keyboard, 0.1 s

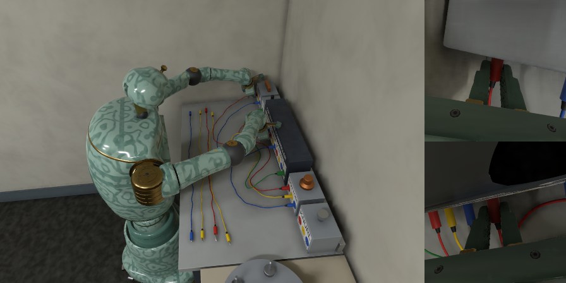R 217 939 1026, 36 84 40, 6 40 -91, 15. L 192 938 1401, 34 85 40, 5 41 -91, 15. Base. Camera 989, -5 68 73, 100 7 0

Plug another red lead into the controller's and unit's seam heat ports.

R> z12 L> z15
